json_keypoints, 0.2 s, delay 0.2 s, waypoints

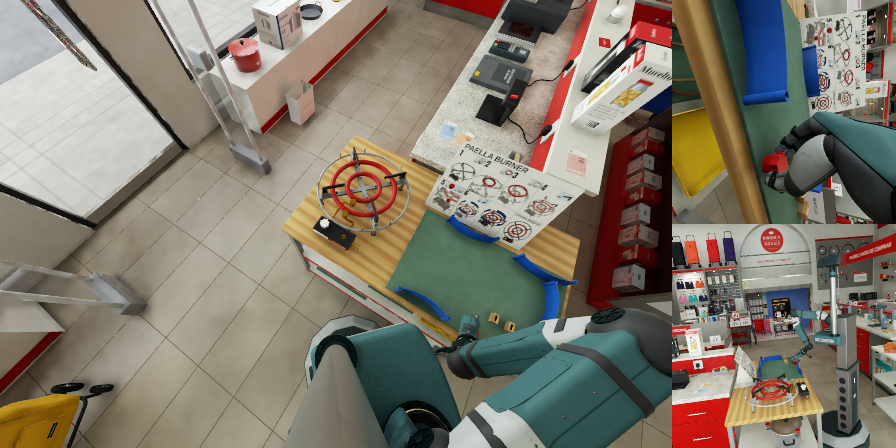R 414 110 34, 48 -31 -82, 55 84 0, 29, tips 15 24 124, 21 67 125, 4 68 125. Base. Head 77 66. Camera -47 231 921, 9 40 -91, 98 -22 0
{"arm": {"points": [356.0, 147.4, 131.9, 400.8, 89.5, 33.8, 427.4, 130.5, 34.0], "thumb": [15.0, 23.7, 124.3], "index": [21.0, 66.8, 125.5], "middle": [3.6, 68.4, 124.9]}, "base": [0.0, 0.0, 0.000], "head": [1.349, 1.149]}

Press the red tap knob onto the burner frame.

{"arm": {"points": [357.3, 148.2, 147.4, 404.7, 95.7, 49.0, 423.5, 124.3, 48.8], "thumb": [18.0, 49.4, 115.8], "index": [20.1, 48.1, 119.5], "middle": [3.9, 59.8, 122.1]}, "base": [0.0, 0.0, 0.001]}
